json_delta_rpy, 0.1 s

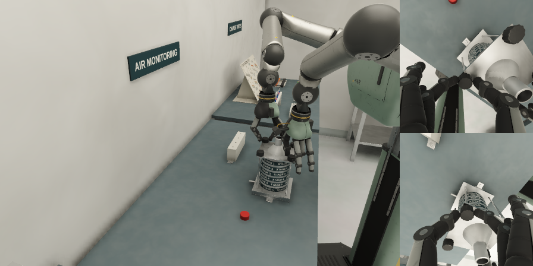R 441 -75 193, -3 8 -100, -99 -12 2, 24, tips 0 -20 145, 23 79 145, 0 21 148, -23 78 145. L 384 67 191, 3 -8 -100, 27 -96 9, 24, tips 0 21 145, 23 -78 145, 0 -21 147, -23 -82 144. Base. Camera 721 896 681, -2 -90 -43, -100 3 -1

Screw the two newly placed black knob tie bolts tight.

{"right": {"position": {"x": -0.1, "y": -0.2, "z": -0.8}, "rotation": {"roll": 0.2, "pitch": -1.6, "yaw": 11.8}, "grip": 0.24, "thumb": {"thumb_x": 0.0, "thumb_y": -1.2, "thumb_z": 0.0}, "middle": {"middle_x": 0.0, "middle_y": 1.9, "middle_z": -0.2}}, "left": {"position": {"x": 0.1, "y": 0.3, "z": -0.2}, "rotation": {"roll": 0.1, "pitch": 1.3, "yaw": 12.1}, "grip": 0.22}}
